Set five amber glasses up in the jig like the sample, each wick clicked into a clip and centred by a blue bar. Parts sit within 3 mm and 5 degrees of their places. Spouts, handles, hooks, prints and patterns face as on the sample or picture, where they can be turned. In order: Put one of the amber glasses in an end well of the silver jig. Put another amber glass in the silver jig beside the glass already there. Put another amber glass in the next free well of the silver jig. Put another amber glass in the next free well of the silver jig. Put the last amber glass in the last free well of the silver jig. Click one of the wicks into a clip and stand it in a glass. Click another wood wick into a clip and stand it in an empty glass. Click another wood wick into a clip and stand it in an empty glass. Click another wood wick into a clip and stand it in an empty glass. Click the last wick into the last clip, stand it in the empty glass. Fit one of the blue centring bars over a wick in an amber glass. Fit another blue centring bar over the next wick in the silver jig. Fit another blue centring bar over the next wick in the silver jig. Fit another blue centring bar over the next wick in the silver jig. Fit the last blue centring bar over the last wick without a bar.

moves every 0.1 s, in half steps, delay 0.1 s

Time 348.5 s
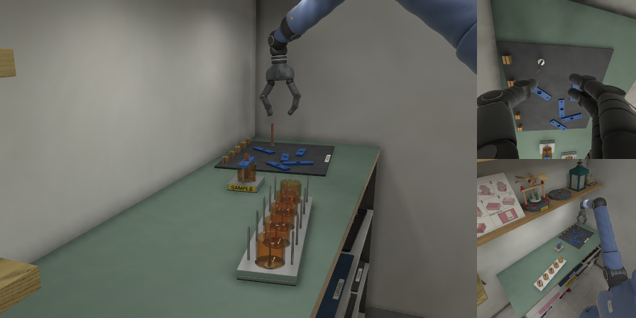C515 R540564693507599491595491472054t500455677i515530678m485532678e594441594

R494500503496536498500t500512500i500489500m500488500
R494498503498538498500t500512500i500494500m500495500
R494500503498538500500t500512500i500496500m500494500
R496500502496536500500t500512500
R496500502496536500500t500501499i500497499m500497499
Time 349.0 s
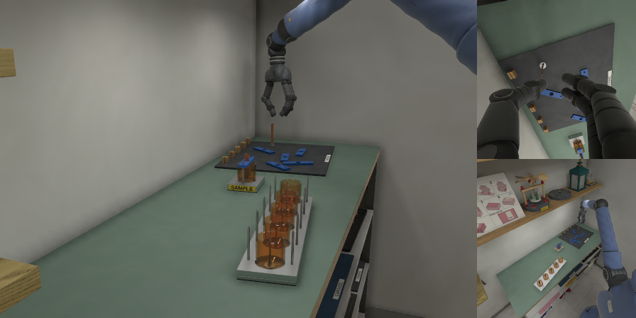C515 R538565695505599486580488441023t500474677i515518678m485519678e598445600

R494500503496538498500t500501500i500499500m500499500
R494500503496538498500t500501500i500499500m500499500
R494502503496538500500t500506499i500498499m500497499
R494498503496538502500t500507498i500496498m500495498
R494500501496538502500t500504500i500501500m500501500
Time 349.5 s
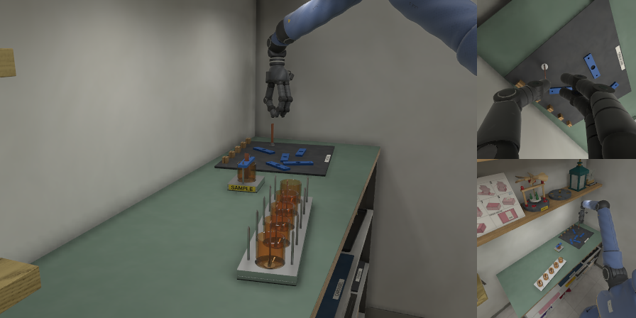C515 R536566696500598481554484417014t500479676i515516677m485516677e602450605

R496500502496536500500t500500501i500500501m500500501
R496502502496536500500t500498501i500502501m500503501
R496502502498538500500t500500501
R496502502498538502500t500501500
R496502502496536502500t500501500i500501500
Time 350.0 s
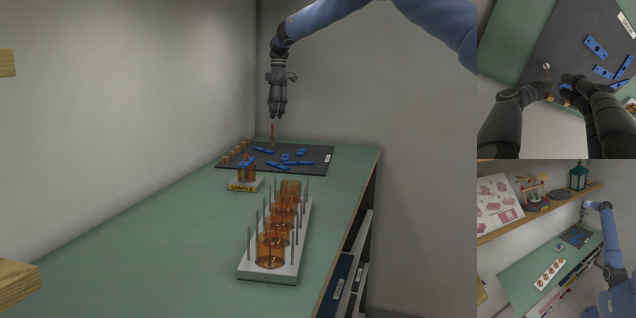C515 R534567697492598479522481404013t500481677i515516678m485517678e608453609

R496506502496532502500
R496510502498526502500
R496514500
R498512498500504500500
R500506498
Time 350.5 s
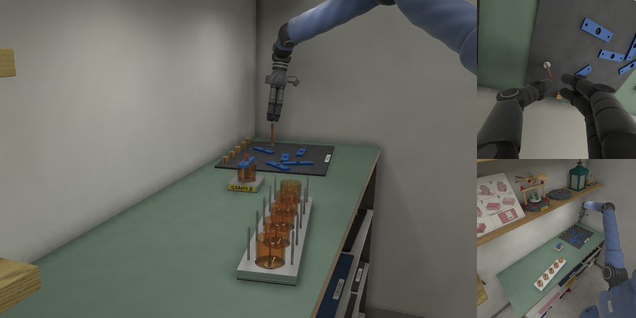C515 R532570697486597479501479402013t500481677i515517678m485517678e613457613

hold
hold
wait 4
R498502502500502500500
R494508503502504500500
R492514503502504500500
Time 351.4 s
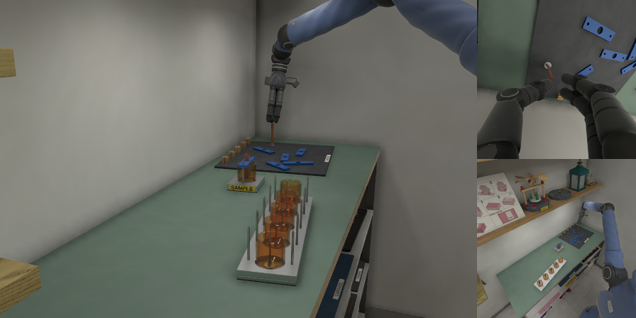C515 R532572698486597479500479402013t500481677i515517678m485517678e613458614

R494516503500504500500
R498516502
R500514500
R502512498
R502508496
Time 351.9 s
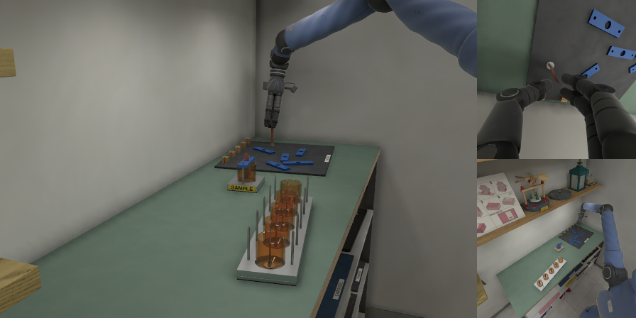C515 R530577699486597480498479402013t500481677i515517678m485517678e611461615

hold
R500498498
Rt500504500i500496500m500496500
R502498498t500505500i500495500m500495500
Rt500505500
Rt500505500i500495500m500495500
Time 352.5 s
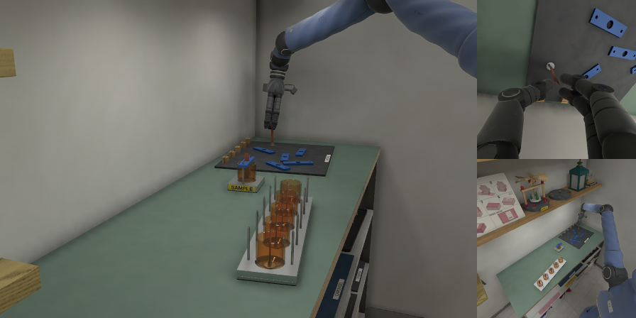C515 R530578699486597480498479402007t500484677i515514678m485514678e611462615

Rt500505500i500495500m500495500
Rt500505500i500495500m500495500
Rt500502499i500499499m500499499
Rt500503499i500498499m500498499
Rt500503499i500498499m500498499
